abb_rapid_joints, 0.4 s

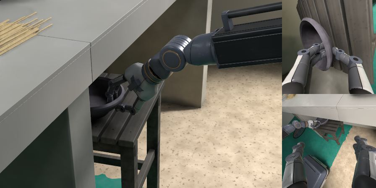R joints 43 98 75 53 -96 29, 538 -363 769, 53 59 -61, 52 -79 -32, 126, tips 0 -75 146, 12 74 147, -12 74 147. L joints -9 71 157 4 -27 -12, 757 49 492, 69 -14 -71, -67 25 -70, 8, tips 0 15 145, 12 -13 147, -12 -8 145. Torso joints 343. Camera 344 963 1062, 31 -82 -48, -94 -35 -1
T_ROB_R: MoveAbsJ [43.3,97.6,75.2,53.1,-95.6,28.6], vmax, fine, tool0;
T_ROB_R: g_MoveTo 126.1;
T_ROB_R: Set_thumb [0.0,-74.9,145.6];
T_ROB_R: Set_index [11.5,73.6,146.7];
T_ROB_R: Set_middle [-11.5,73.6,146.7];
T_ROB_L: MoveAbsJ [-9.0,71.1,156.7,4.5,-26.6,-12.2], vmax, fine, tool0;
T_ROB_L: g_MoveTo 7.9;
T_ROB_L: Set_thumb [0.0,14.6,145.0];
T_ROB_L: Set_index [11.5,-12.8,147.4];
T_ROB_L: Set_middle [-11.5,-8.0,144.8];
Set_torso [342.9];

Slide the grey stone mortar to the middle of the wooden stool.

T_ROB_L: MoveAbsJ [-13.6,71.5,169.1,-2.5,-26.5,-3.1], vmax, fine, tool0;
T_ROB_L: g_MoveTo 0.0;
T_ROB_L: Set_thumb [0.0,-6.0,134.3];
T_ROB_L: Set_index [11.5,8.7,136.6];
T_ROB_L: Set_middle [-11.5,3.6,140.0];
